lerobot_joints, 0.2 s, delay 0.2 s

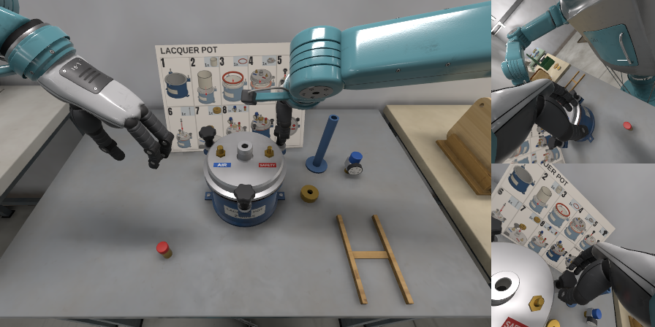R joints 120 25 -110 107 65 -73 93, 557 -83 949, 0 1 -100, 100 -10 0, 44, tips 15 17 124, 21 76 126, 4 76 125. L joints 115 58 -87 116 128 -72 -43, 400 162 1034, 0 0 -100, 18 98 0, 43, tips 16 -18 124, 22 -76 125, 4 -76 125. Torso joints 231. Base. Head 0 50. Camera 177 0 1280, 64 0 -77, 0 -100 0
{"right_j1.pos": 120.0, "right_j2.pos": 25.4, "right_j3.pos": -109.7, "right_j4.pos": 106.6, "right_j5.pos": 65.0, "right_j6.pos": -72.7, "right_j7.pos": 93.3, "right_grip.pos": 45, "right_thumb_x.pos": 14.7, "right_thumb_y.pos": 17.5, "right_thumb_z.pos": 124.5, "right_index_x.pos": 21.1, "right_index_y.pos": 76.1, "right_index_z.pos": 125.9, "right_middle_x.pos": 4.1, "right_middle_y.pos": 75.9, "right_middle_z.pos": 125.3, "left_j1.pos": 114.8, "left_j2.pos": 58.1, "left_j3.pos": -86.6, "left_j4.pos": 115.6, "left_j5.pos": 127.6, "left_j6.pos": -72.2, "left_j7.pos": -43.1, "left_grip.pos": 45, "left_thumb_x.pos": 15.5, "left_thumb_y.pos": -17.7, "left_thumb_z.pos": 124.4, "left_index_x.pos": 21.7, "left_index_y.pos": -75.8, "left_index_z.pos": 125.1, "left_middle_x.pos": 4.0, "left_middle_y.pos": -75.6, "left_middle_z.pos": 124.7, "t1.pos": 231.0, "forward.pos": 0.0, "left.pos": 0.0, "turn_left.pos": 0.0, "pan.pos": -0.1, "tilt.pos": 49.9}

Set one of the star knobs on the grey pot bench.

{"right_j1.pos": 117.6, "right_j2.pos": 10.8, "right_j3.pos": -108.4, "right_j4.pos": 90.7, "right_j5.pos": 76.0, "right_j6.pos": -97.1, "right_j7.pos": 126.2, "right_grip.pos": 45, "right_thumb_x.pos": 14.8, "right_thumb_y.pos": 17.6, "right_thumb_z.pos": 124.5, "right_index_x.pos": 21.1, "right_index_y.pos": 76.1, "right_index_z.pos": 125.9, "right_middle_x.pos": 4.1, "right_middle_y.pos": 75.7, "right_middle_z.pos": 125.2, "left_j1.pos": 114.6, "left_j2.pos": 58.1, "left_j3.pos": -86.7, "left_j4.pos": 115.7, "left_j5.pos": 127.5, "left_j6.pos": -72.0, "left_j7.pos": -43.1, "left_grip.pos": 45, "left_thumb_x.pos": 15.4, "left_thumb_y.pos": -17.8, "left_thumb_z.pos": 124.4, "left_index_x.pos": 21.6, "left_index_y.pos": -75.8, "left_index_z.pos": 125.1, "left_middle_x.pos": 4.0, "left_middle_y.pos": -75.7, "left_middle_z.pos": 124.8, "t1.pos": 231.9, "forward.pos": -0.1, "left.pos": -0.1, "turn_left.pos": 0.0, "pan.pos": -0.1, "tilt.pos": 50.1}
